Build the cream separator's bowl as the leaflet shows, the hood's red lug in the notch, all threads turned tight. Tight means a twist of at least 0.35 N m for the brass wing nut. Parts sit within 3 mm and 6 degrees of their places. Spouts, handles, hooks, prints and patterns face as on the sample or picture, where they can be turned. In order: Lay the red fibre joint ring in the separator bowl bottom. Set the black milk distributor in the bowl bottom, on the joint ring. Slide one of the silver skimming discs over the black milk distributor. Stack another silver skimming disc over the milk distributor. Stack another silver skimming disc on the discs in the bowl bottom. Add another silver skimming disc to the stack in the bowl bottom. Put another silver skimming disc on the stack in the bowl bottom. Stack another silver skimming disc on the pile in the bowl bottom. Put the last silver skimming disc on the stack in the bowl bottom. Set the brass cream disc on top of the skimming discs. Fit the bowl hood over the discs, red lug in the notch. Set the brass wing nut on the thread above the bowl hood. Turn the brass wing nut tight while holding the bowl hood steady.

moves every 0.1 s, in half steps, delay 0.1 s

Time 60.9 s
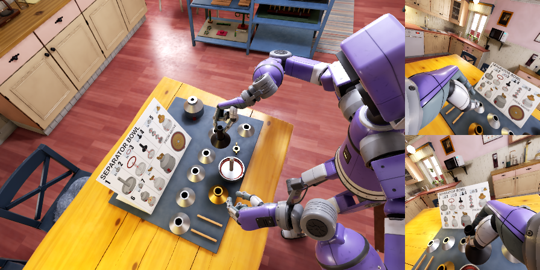C557 R503678368466564431410500545010t515529624i515563625m507545563r490543556e570676454 L509660298459562567586500552006t515468625i515438625m507456574r490460566e596664227

R535506431
R526502452
R518502468501500498500e477500471
R508502483e486496486
hold
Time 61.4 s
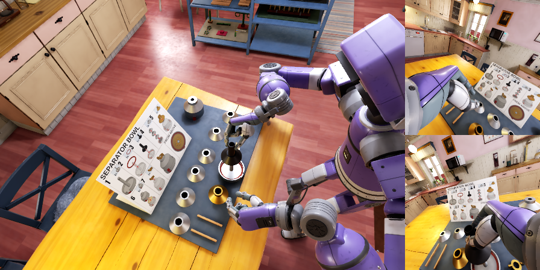C557 R512679351465564432411500546010t515529624i515563625m507545563r490543556e559680440 L509660297459562567586500552006t515468625i515438625m507456574r490460566e596664227

hold
hold
hold
R500516503502500501500
R501534506
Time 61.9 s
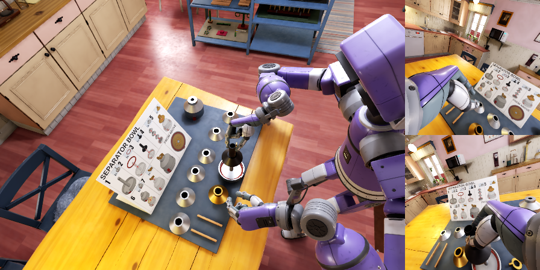C557 R512679351465565432411500546010t515529624i515563625m507545563r490543556e559680440 L509660298459561567586500552006t515468625i515438625m507456574r490460566e596664227

R501546506502500501500
R502550501
R500552500e518522507
R500554500e519520508
R500556500e521524506
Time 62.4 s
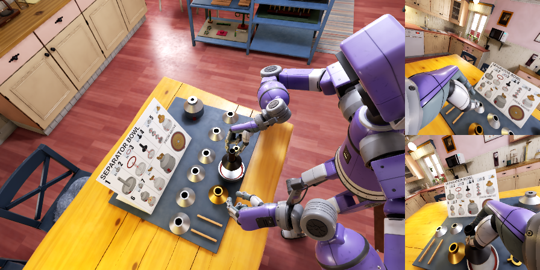C557 R512691351465565433411499546010t515529624i515563625m507545563r490543556e563686442 L509660297459562567586500552006t515468625i515438625m507456574r490460566e596664227

R500556500e520524503
R500554500
R500548500
R499538502
R500526500
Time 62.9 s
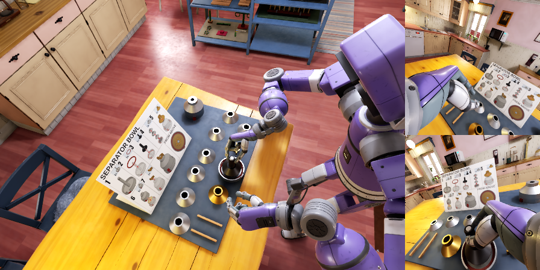C557 R512705351465565433411499546010t515529624i515563625m507545563r490543556e569693443 L509660298459562567586500552006t515468625i515438625m507456574r490460566e596664227

R500514500
hold
hold
Rt502516495i503485495 Lt500502500i499497500
Rt501505499i501495499 Lt500508500i499492500
Rt500499500i500501500 Lt500513500i499487500
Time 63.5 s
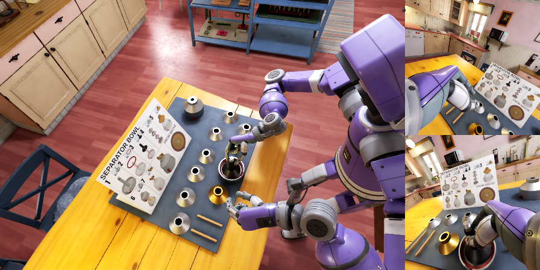C557 R512709351465565433411499546010t515529624i515563625m507545563r490543556e570694444 L509660297459561567586500552008t515469625i515437625m507456574r490460566e596664227

Rt500499500 Lt500517500i500483500
Rt500498500i500502500 Lt500514500i500486500
Rt500498500i500502500
Rt500495500i500506500m500500502r500499502
Rt500492500i500509500m500499506r500499505
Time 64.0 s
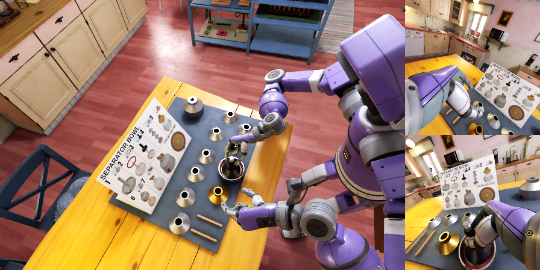C557 R512709351465565433411499546015t515526624i515566626m507545563r490543556e570694444 L509660297459561567586500552036t515488625i515418625m507456574r490460566e596664227

Rr500497506
Rt500496500m500500506r500498506
Rm500500506r500499505
Rr500500504
R500498503 L498502499
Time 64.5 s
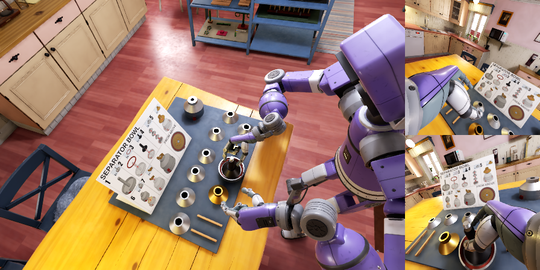C557 R512709351465565433411499546026t515519624i515575626m507544572r490540564e570694444 L509660297459561567586500552037t515489625i515417625m507456574r490460566e596664227

R506484512 L487516497
R509466525 L473532496
R509444543500502500500e510458539 L457550494498502499500
R507430559497502500500e517442552 L445564489
R498424567e526436557 L437572489
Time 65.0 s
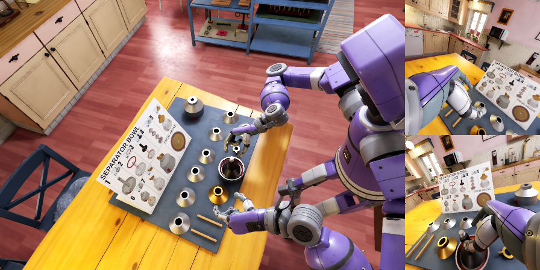C557 R514700359464565433411499546026t515518624i515575626m507544574r490540566e572689448 L502668296460562568586500551037t515489625i515417625m507456574r490460566e594667228

R491424569m500500501e532436553 L436576487498500499500
R487420571497502500500e537434550 L436574487
R485424570e541436545 L434576486
R485424570 L436576487500502500500
R485426570499500502500 L436572487
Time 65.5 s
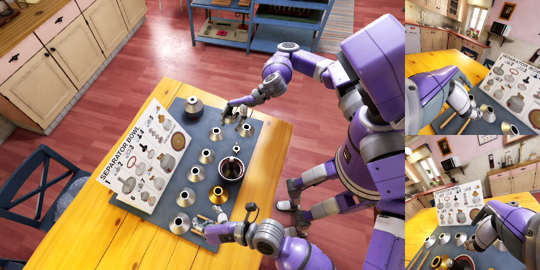C557 R511679377463563432412500547026t515518624i515575626m507544574r490540566e581672463 L485689292461563567587500550037t515489625i515417625m507456574r490460566e588677233

R486428568497502500500 L436576487498500499500
R487434561497502500500 L437572489497500500500
R489446550 L436570487
R494464533 L443566488498500499500
R496482518 L456550491
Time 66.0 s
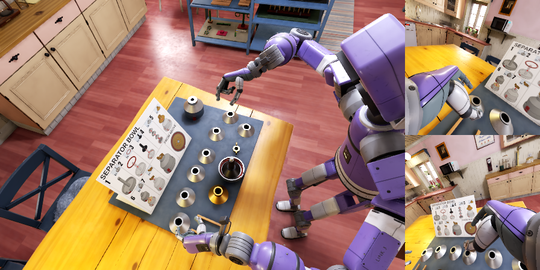C557 R507662394462562431412500548026t515518624i515575626m507544574r490540566e591661470 L467709289463564567588500548037t515489625i515417625m507456574r490460566e579686243

L469532494499500502500
L485514496
L494504498
hold
L500500500
hold
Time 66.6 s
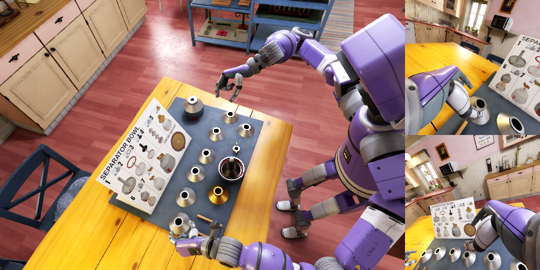C557 R507660395462562431412500548026t515518624i515575626m507544574r490540566e592660470 L462715288463564567588500548037t515489625i515417625m507456574r490460566e574688248

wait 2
L495510509t500494500i500505500
L491522518
L489530524i500505500
L489532524t500496500i500505500
L490530523t500496500i500505500
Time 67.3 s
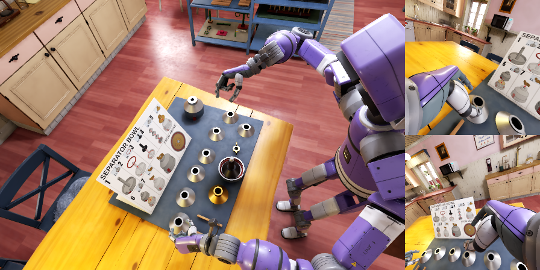C557 R507660395462562431412500548026t515518624i515575626m507544574r490540566e591660470 L460719291463564567588500548030t515484625i515422625m507456574r490460566e572690251

L492522517t500496500i500505500
L495510509t500495500i500505500
Lt500495500i500505500
Lt500499500i500501500
Lt501495499i501505499m500500499r500500499
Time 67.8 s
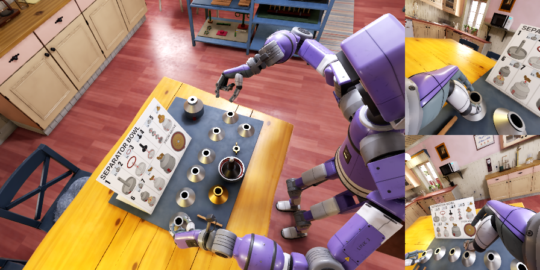C557 R507660395462562431412500548026t515518624i515575626m507544574r490540566e591660470 L458724295463564567588500548022t515479625i515428626m507456574r490460566e570692255

Lt500493498i501507498m500500497r500500497
Lt500491498i501509498
Lm500500497r500500497
L500500500501500498500m500500497r500500497
L502496501m500500497
L510484510t501494499i500505499m500500497r500500497
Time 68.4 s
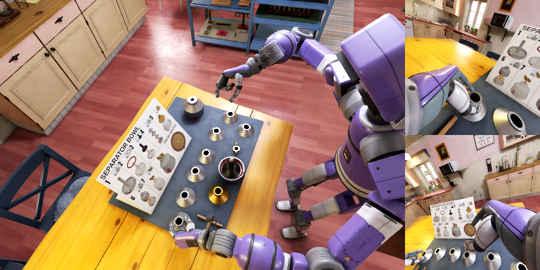C557 R507660395462562431412500548026t515518624i515575626m507544574r490540566e592660470 L458724295463564567588500548020t515478624i515429625m507456570r490460562e570692255

L521472522m500500497r500499498
L535454536e515496478
L546438545e516492477
L553432550e514494483
L554434554t501493499i501507499e510496487
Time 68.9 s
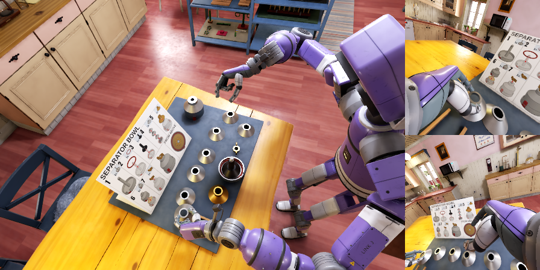C557 R507660395462562431412500548026t515518624i515575626m507544574r490540566e591660470 L466714302463564567587499548020t515478624i515429625m507456566r490459559e574691251

L558440559r500499499e505498494
L558444559e498498499
L563450563e495500503
L564458564r500500501e493504509
L566462568m500500501e489504517
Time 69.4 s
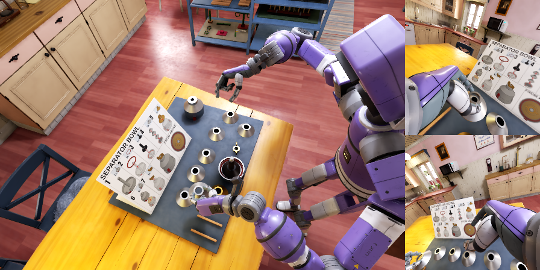C557 R507661395462562431412500548026t515518624i515575626m507544574r490540566e591660470 L482698318463564567587499549020t515478624i515430625m507456566r490458558e575691249

L568470569e484508523
L569480570t500493499e481514531
L569486570e479516537
L571490572500500500500e478518544
L564498564e480518545
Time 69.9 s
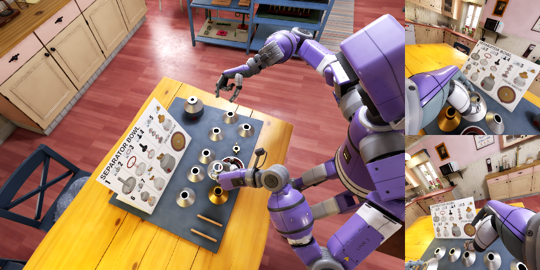C557 R507660395462562431412500548026t515518624i515575626m507544574r490540566e591660470 L500690337463564567587500549020t515478624i515430625m507456567r490458559e570694256

L550502550
L534502535i501506499m500500499
L515502517t500495499i500505499
hold
hold
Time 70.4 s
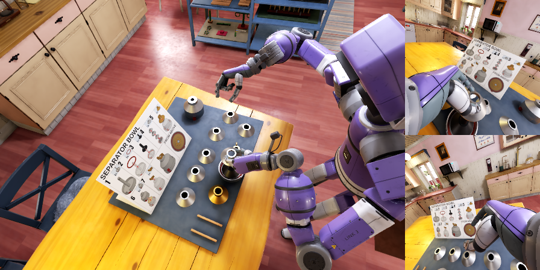C557 R507660395462562431412500548026t515518624i515575626m507544574r490540566e591660470 L512690349463564567587500549020t515478624i515430625m507456566r490458559e566698265

Li501505499m500500501
L500500500
hold
hold
L503520500499500502500
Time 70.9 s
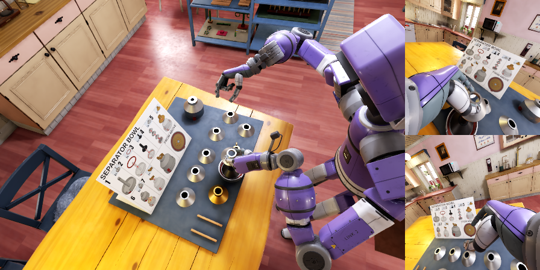C557 R507660395462562431412500548026t515518624i515575626m507544574r490540566e591660470 L512690349463564567587500549020t515478624i515430625m507456567r490458559e566698265

L504542498498500503500
L504556498
L501562498e532522485
L500562500e530518485
L500562500e529520490
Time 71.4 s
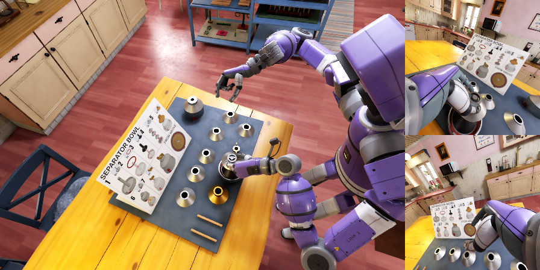C557 R507660395462562431412500548026t515518624i515575626m507544574r490540566e591660470 L513702349462565566587501549020t515478624i515430625m507456567r490458559e572703263

L500564500e529522492
L500560500e528520494
L500548500e522514495
L500534500e515510497
L500516500
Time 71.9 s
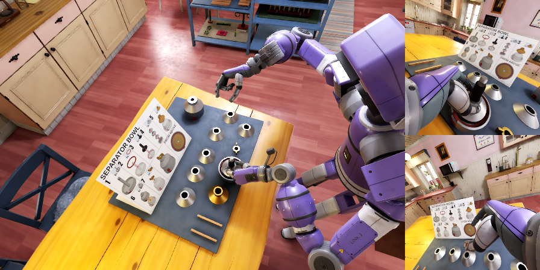C557 R507660395462562431412500548026t515518624i515575626m507544574r490540566e591660470 L513718349462564566587501549020t515478624i515430625m507456567r490458559e580708261

hold
hold
Lt500497500i500503500
L500500500496500499500t500501500i500500501
Li500499500
L500500500497500498500t500502500i500498500
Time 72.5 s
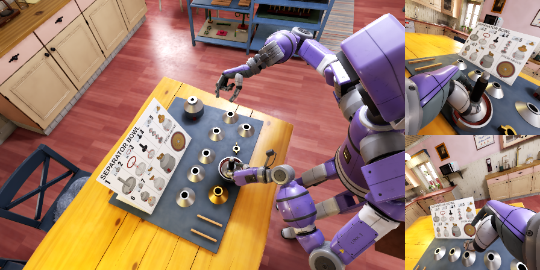C557 R507660395462562431412500548026t515518624i515575626m507544574r490540566e591660470 L513720349462565566587502549021t515478625i515429626m507456567r490458559e580708262

L500500500495500496500t500502500i500497499
L501498498t500503500i500497500
L504484488503498502500t500509500i500492500m500500503r500501503
L507468472509496505500t500509500i500491500m500501505r500501504
L497456452508494503500m500500505r500501505
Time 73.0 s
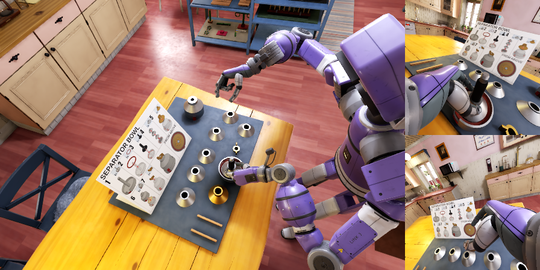C557 R507660395462562431412500548026t515518624i515575626m507544574r490540566e591660470 L513718347462567564587502549027t515483624i515424625m507456568r490458560e580707261

L480448435502490501500m500500504e499464456
L450464435500488500500r500501503e490462464
L424488442500490500500e489470478
L410506449501490498500e489480491
L406512454500490500500e485486503
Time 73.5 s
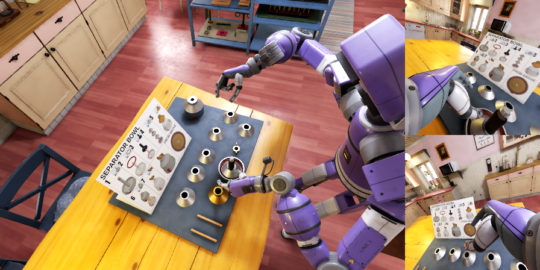C557 R507660395462562431412500548026t515518624i515575626m507544574r490540566e591660470 L504709332456564563583501556037t515489624i515417625m507456573r490460566e580700252

L408518458500492500500e481492508
L410518459500492500500e477494513
L410518459500492500500m499500501e473492517
L416516461500492500500e474492520
L436514472500494500500e479494519
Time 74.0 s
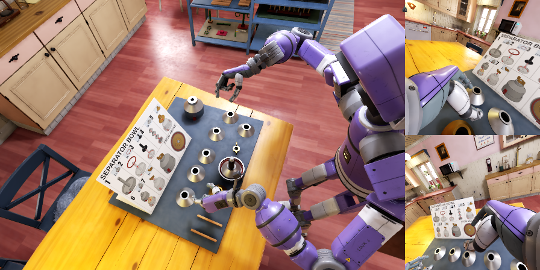C557 R507660395462562431412500548026t515518624i515575626m507544574r490540566e591660470 L478713320452564560578500562038t515490624i515417625m506456574r490460566e574697254

L458508482500494500500e486496514
L479504491
L492504497
hold
hold
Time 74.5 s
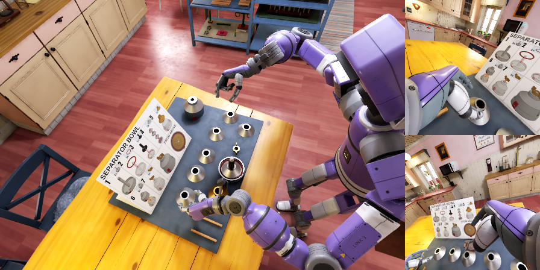C557 R507660395462562431412500548026t515518624i515575626m507544574r490540566e591660470 L468715315450564558576500565038t515490624i515417625m506456574r490460566e570696258

L502500501
hold
hold
hold
L494512508t500495500i500505500
L488524516
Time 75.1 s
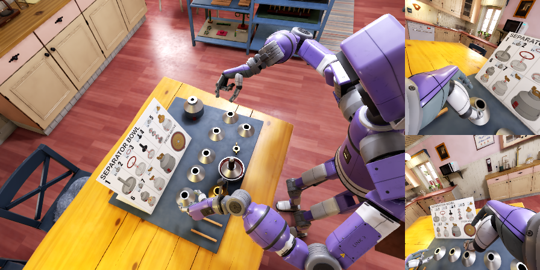C557 R507660395462562431412500548026t515518624i515575626m507544574r490540566e591660470 L468715315450564558575500566037t515489624i515417625m506456574r490460566e570696258

L485532522i500505500
L483532522t500496500i500505500
L485528519t500496500i500505500
L489522514i500505500
L494512508t500496500i500504500
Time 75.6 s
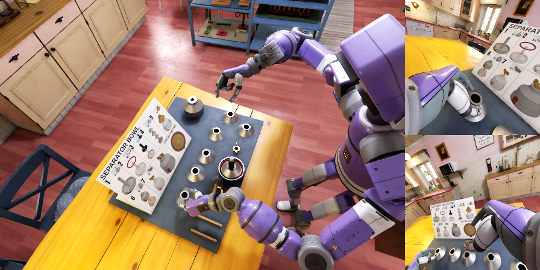C557 R507660395462562431412500548026t515518624i515575626m507544574r490540566e591660470 L464723320450564558576500565026t515482624i515425625m506456574r490460566e568699264

Lt500496500i500504500
Lt500496500i500504500
Lt500499500i499500500
Lt500496499i500504499m500500499r500500499
Lt500495499i500505499m501500497r500500497
Lt500494499i501506499
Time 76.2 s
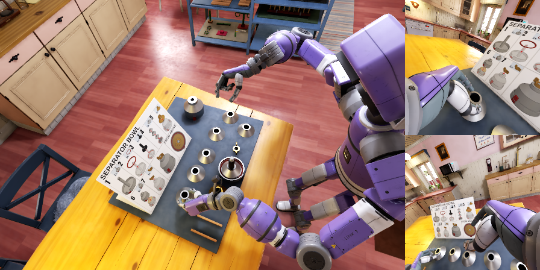C557 R507660395462562431412500548026t515518624i515575626m507544574r490540566e591660470 L463724321450564558576500566022t515480625i515428625m506456574r490460566e568700266

Lm500500497r500500497
L500498500m500500497r500500497
L500496500m500500497
L502492501500502500500i500505499m500500497r500499498
L511482506
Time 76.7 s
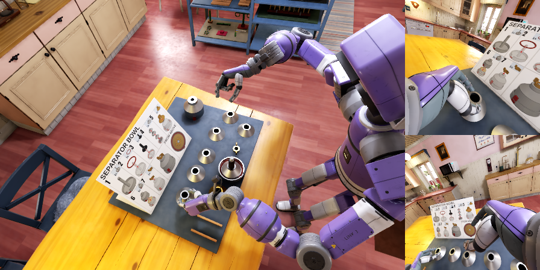C557 R507660395462562431412500548026t515518624i515575626m507544574r490540566e591660470 L463724321450564558576500566020t515478624i516429625m506456569r490460561e568700266

L526466513500504500500
L541444522500506500500e501484476
L553424530500508500500e498476473
L559418532500510500500t501494499r500499499e497476478
L564418535500510500500t501493499i501506499m500499499e498480483
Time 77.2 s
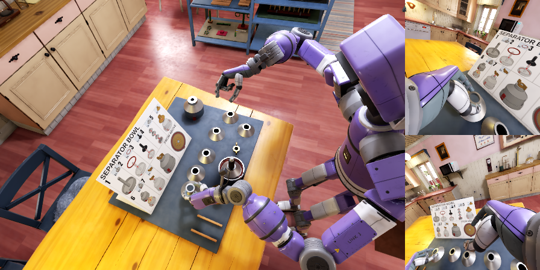C557 R507660395462562431412500548026t515518624i515575626m507544574r490540566e591660470 L471712325452564560578500562020t515478624i515430625m506456567r490459560e568696261

L570428540500510500500t501492499i501507499m500499498r500499498e496484489
L578436544500512500500t500491499i501509499m500500497r500499498e495486493
L585450547501512498500t500490498i501510498m500500497r500499498e496492499
L590462551501510498500t500489498i501511498r500499498e494498508
L591478552500510500500t501489498e494506513
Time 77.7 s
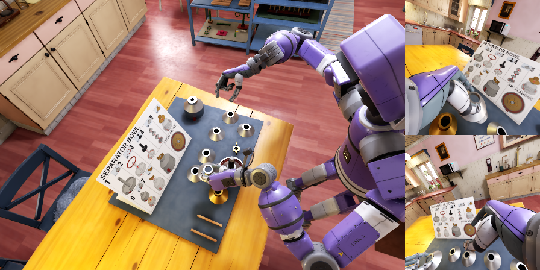C557 R507660395462562431412500548026t515518624i515575626m507544574r490540566e591660470 L491694336458564564584500555019t515477624i515430625m506456564r490457558e567693259

L585490550500510500500t501488497i501512497m500499499
L569498539500508500500
L546502526500506500500
L524504514t501490498i502510498
Lt500493499i501507499
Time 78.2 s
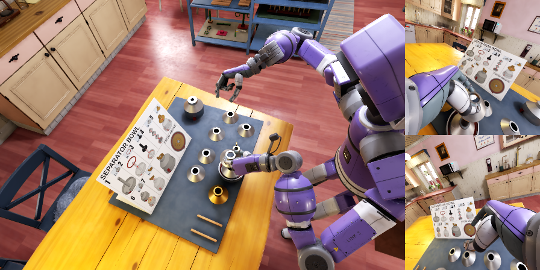C557 R507660395462562431412500548026t515518624i515575626m507544574r490540566e591660470 L512691348462564567587501549019t515477624i515431625m506455563r490457556e566696263

Lt501495499i501505499m500501502r500501501
L500500500m500501503r500501502
hold
Lt500494499m500500502r500501502
hold
hold
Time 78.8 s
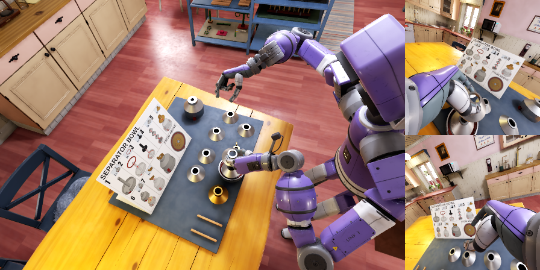C557 R507660395462562431412500548026t515518624i515575626m507544574r490540566e591660470 L513691349463564567588500548020t515478624i515430625m506456566r490458558e566696263

L497518500
L497540500
L500552500e522518489
L500556500e524516489
L500558500e527520491
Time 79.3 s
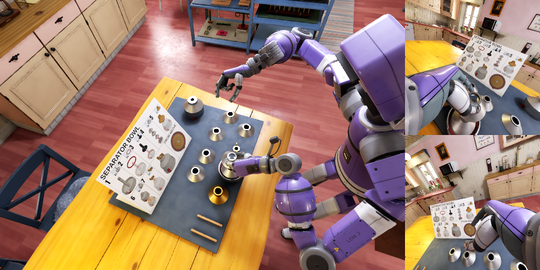C557 R507660395462562431412500548026t515518624i515575626m507544574r490540566e591660470 L512698349463564567588501548020t515478624i515430625m506456566r490459559e570699262

L500558500e526522493
L503560500e525522494
L501554498
L500542500
L500530500
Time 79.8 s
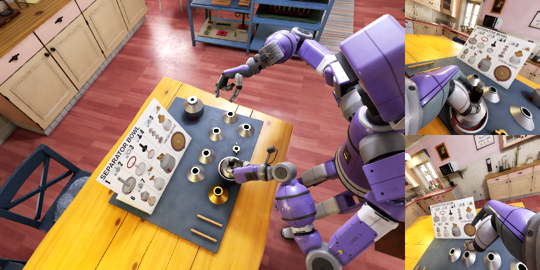C557 R507660395462562431412500548026t515518624i515575626m507544574r490540566e591660470 L512714349463564567588501548020t515478624i515430625m506456566r490459559e577705260

L502516501
hold
hold
L498500499497500498500t500495499i500504499
Lt500498500i500502500
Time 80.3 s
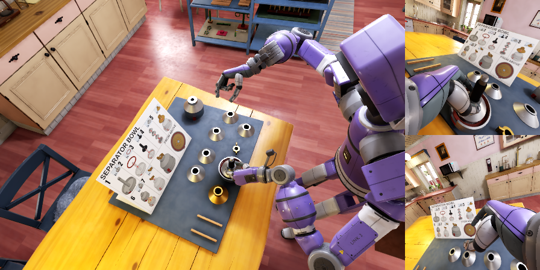C557 R507660395462562431412500548026t515518624i515575626m507544574r490540566e591660470 L512718349463564567588501548020t515478624i515430625m506456566r490459559e579706260

L499500502497500498500t500501500i500499500
L500500503495500496500t500502500i500499500
L500500500t500502500i500498500
L500496500497500498500t500503500i500497500
L501480496502506501500t500506500i500493500m500500501r500500501
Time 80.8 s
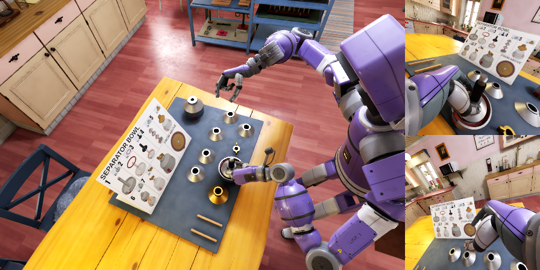C557 R507660395462562431412500548026t515518624i515575626m507544574r490540566e591660470 L512718349464567565588500548022t515480624i515429625m506456566r490459559e577705261

L505458491509512505500t500510500i500489500m500501504r500501504
L507432485508518503500t500507500i500492500m500501505r500501505e494456459
L507412488502522501500m500500505r500501505e480438458
L512410504500528500500m500500504e473440473
L517418527501534498500r500500502e467448489
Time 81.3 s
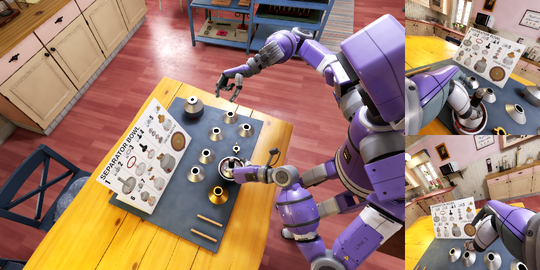C557 R507660395462562431412500548026t515518624i515575626m507544574r490540566e591660470 L514704346472564571593500537036t515489624i515418625m506456571r490460564e575697254

L520436555501534498500e458466518
L523460580500532500500m500500501e452484544
L523484593500530500500e454498558
L522504594500528500500e463508563
L523522593500528500500e471516562
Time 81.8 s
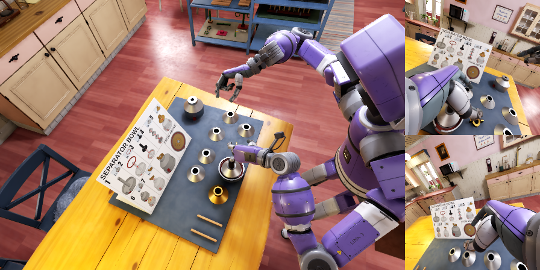C557 R507660395462562431412500548026t515518624i515575626m507544574r490540566e591660470 L520690363495564576600499507037t515489624i515418625m506456574r490460566e564689260

L524536588500528500500e482520558
L523554580500526500500e493524548
L521566570502526501500e500526538
L518578558501526498500
L517578546501524498500
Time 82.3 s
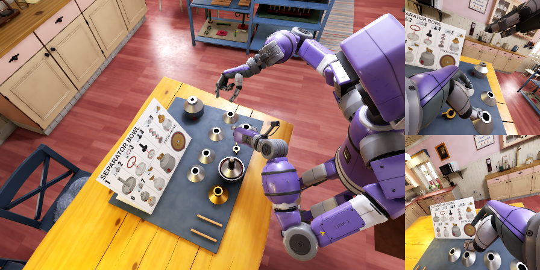C557 R507660395462562431412500548026t515518624i515575626m507544574r490540566e591660470 L527701386514565575598500481037t515489624i515418625m506456574r490460566e559694275

L512562530500516500500
L508542519500510500500
L504522511
L500506503500502500500
hold
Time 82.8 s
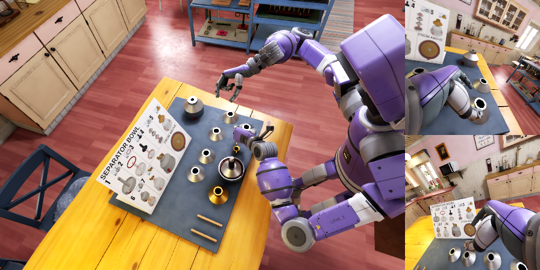C557 R507660395462562431412500548026t515518624i515575626m507544574r490540566e591660470 L530715394525564572595499467037t515489624i515418625m506456574r490460566e560699280

hold
hold
L504512508t500495500i500505500
L508524519
L509530525500498503500i500505500
